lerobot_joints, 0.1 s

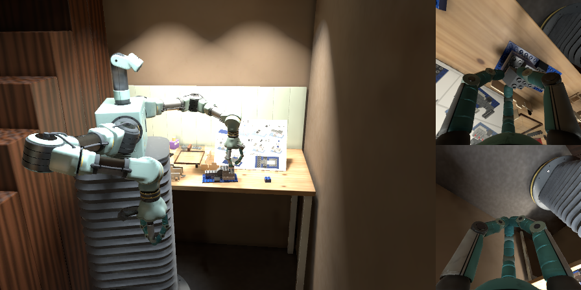R joints 67 124 -82 134 -114 86 84, 149 -518 170, 1 -1 -100, 14 99 0, 0, tips 0 -7 146, 7 5 146, -6 5 146. L joints 87 38 -100 90 -120 93 -102, 538 221 96, 0 -1 -100, -59 -81 1, 28, tips 0 25 147, 14 -9 144, -21 -12 147. Torso joints 411. Base. Camera 226 -1427 810, 13 93 -34, 99 -14 -1
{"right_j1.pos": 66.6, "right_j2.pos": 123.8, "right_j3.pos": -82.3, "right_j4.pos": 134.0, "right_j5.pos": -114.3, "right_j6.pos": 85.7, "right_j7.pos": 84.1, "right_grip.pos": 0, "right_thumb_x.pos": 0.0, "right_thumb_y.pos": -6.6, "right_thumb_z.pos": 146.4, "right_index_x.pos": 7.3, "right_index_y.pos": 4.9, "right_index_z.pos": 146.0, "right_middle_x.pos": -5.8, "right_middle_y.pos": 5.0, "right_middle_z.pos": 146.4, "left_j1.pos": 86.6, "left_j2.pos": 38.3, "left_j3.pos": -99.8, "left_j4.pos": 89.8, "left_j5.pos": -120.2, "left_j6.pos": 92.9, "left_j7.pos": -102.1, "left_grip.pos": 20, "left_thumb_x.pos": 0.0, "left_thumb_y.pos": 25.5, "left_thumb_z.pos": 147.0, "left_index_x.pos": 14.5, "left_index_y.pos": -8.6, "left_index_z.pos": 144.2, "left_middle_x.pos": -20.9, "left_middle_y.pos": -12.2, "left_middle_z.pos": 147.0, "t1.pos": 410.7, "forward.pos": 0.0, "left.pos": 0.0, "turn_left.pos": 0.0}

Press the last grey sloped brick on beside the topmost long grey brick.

{"right_j1.pos": 66.6, "right_j2.pos": 123.7, "right_j3.pos": -82.2, "right_j4.pos": 134.0, "right_j5.pos": -114.3, "right_j6.pos": 85.7, "right_j7.pos": 84.1, "right_grip.pos": 0, "right_thumb_x.pos": 0.0, "right_thumb_y.pos": -3.4, "right_thumb_z.pos": 144.3, "right_index_x.pos": 3.3, "right_index_y.pos": 3.6, "right_index_z.pos": 144.1, "right_middle_x.pos": -1.6, "right_middle_y.pos": 1.9, "right_middle_z.pos": 143.8, "left_j1.pos": 86.6, "left_j2.pos": 38.3, "left_j3.pos": -99.7, "left_j4.pos": 89.9, "left_j5.pos": -120.2, "left_j6.pos": 92.8, "left_j7.pos": -102.0, "left_grip.pos": 9, "left_thumb_x.pos": 0.0, "left_thumb_y.pos": 18.8, "left_thumb_z.pos": 144.2, "left_index_x.pos": 14.4, "left_index_y.pos": -8.7, "left_index_z.pos": 144.0, "left_middle_x.pos": -16.1, "left_middle_y.pos": -4.6, "left_middle_z.pos": 144.0, "t1.pos": 410.7, "forward.pos": 0.1, "left.pos": -0.1, "turn_left.pos": 0.0}
